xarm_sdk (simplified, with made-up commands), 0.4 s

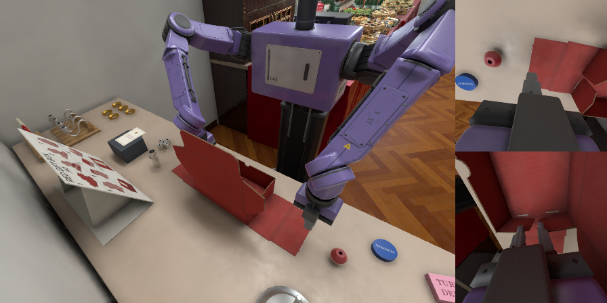R 486 -115 859, -18 0 -98, 98 -3 -18, 28. L 499 272 853, 0 -1 -100, -3 -100 1, 0. Base. Camera 835 313 1393, -55 -51 -67, -62 78 -9
right.set_servo_cartesian([486.1, -115.3, 859.1, -169.8, 0.5, 88.3])
right.set_gripper_position(255)
left.set_servo_cartesian([498.6, 271.6, 853.1, 179.5, -0.2, -1.5])
left.set_gripper_position(0)
base.move(0.0, 0.0, 0.0)

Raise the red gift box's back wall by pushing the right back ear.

right.set_servo_cartesian([488.2, -115.8, 847.9, -169.8, 0.2, 88.4])
right.set_gripper_position(288)
left.set_servo_cartesian([502.0, 295.7, 801.7, 179.7, -0.2, -1.7])
